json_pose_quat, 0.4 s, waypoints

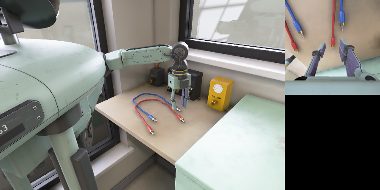R 630 -251 75, -5 -5 -100, 70 -72 0, 42. Base. Camera -79 -386 519, 80 36 -48, 39 -92 -5
{"arm": {"position": [0.630, -0.251, 0.075], "rotation": [0.014, 0.927, 0.375, -0.031], "gripper": 0.042}, "base": [0.000, 0.000, 0.000]}

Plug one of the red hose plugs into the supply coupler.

{"arm": {"position": [0.631, -0.251, 0.073], "gripper": 0.033}}
